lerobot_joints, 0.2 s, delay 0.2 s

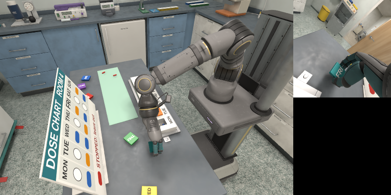R joints -44 35 -40 89 66 66 -101, 498 218 49, 0 2 -100, 15 99 2, 34, tips 13 14 104, 17 61 105, 4 61 106. Torso joints 496. Base. Camera 607 486 536, -22 -71 -67, -95 31 -2
{"j1.pos": -43.6, "j2.pos": 34.8, "j3.pos": -40.1, "j4.pos": 89.0, "j5.pos": 65.9, "j6.pos": 66.5, "j7.pos": -101.0, "grip.pos": 43, "thumb_x.pos": 13.1, "thumb_y.pos": 13.6, "thumb_z.pos": 104.3, "index_x.pos": 17.4, "index_y.pos": 60.7, "index_z.pos": 105.0, "middle_x.pos": 3.8, "middle_y.pos": 60.7, "middle_z.pos": 105.5, "t1.pos": 496.2, "forward.pos": 0.0, "left.pos": 0.0, "turn_left.pos": 0.0}

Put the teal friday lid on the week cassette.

{"j1.pos": -50.8, "j2.pos": 22.6, "j3.pos": -46.9, "j4.pos": 102.0, "j5.pos": 62.1, "j6.pos": 53.1, "j7.pos": -87.6, "grip.pos": 25, "thumb_x.pos": 14.0, "thumb_y.pos": 34.2, "thumb_z.pos": 100.0, "index_x.pos": 16.9, "index_y.pos": 49.4, "index_z.pos": 102.4, "middle_x.pos": 4.1, "middle_y.pos": 51.6, "middle_z.pos": 103.0, "t1.pos": 496.2, "forward.pos": 0.0, "left.pos": 0.0, "turn_left.pos": 0.0}
